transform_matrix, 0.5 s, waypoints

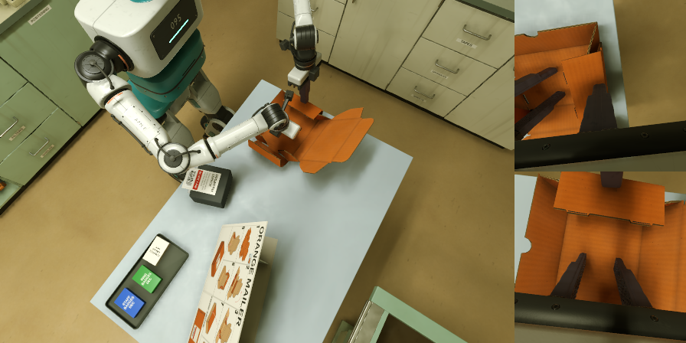R 525 17 18, 6 42 -91, 99 -14 0, 50. L 535 121 89, 16 -2 -99, 14 99 0, 0. Base. Camera 681 -493 955, -18 31 -93, 88 47 -1
right matrix: 0.126 0.990 0.061 0.525 0.897 -0.140 0.418 0.017 0.423 0.001 -0.906 0.018; gripper: 0.050
left matrix: -0.977 0.142 0.156 0.535 0.141 0.990 -0.019 0.121 -0.157 0.004 -0.988 0.089; gripper: 0.000
base: 0.000 0.000 0.000

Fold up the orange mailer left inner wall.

right matrix: 0.128 0.990 0.056 0.524 0.905 -0.140 0.402 0.016 0.406 -0.001 -0.914 -0.005
left matrix: -0.978 0.144 0.153 0.551 0.142 0.990 -0.024 0.224 -0.155 -0.002 -0.988 0.094; gripper: 0.040
